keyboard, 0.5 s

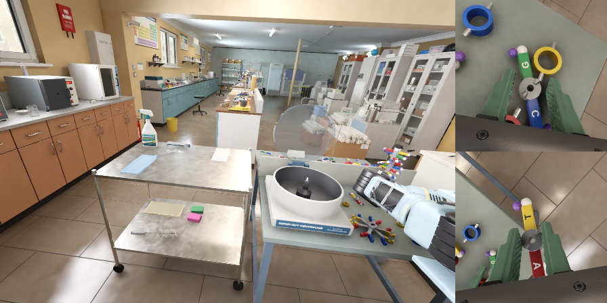R 1124 465 557, 17 97 19, 74 1 -67, 23. L 967 596 561, 65 75 16, 25 -1 -97, 36. Base. Camera 618, 2 40 92, 100 -6 0

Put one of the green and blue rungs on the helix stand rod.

R> x23 L> f1 x36
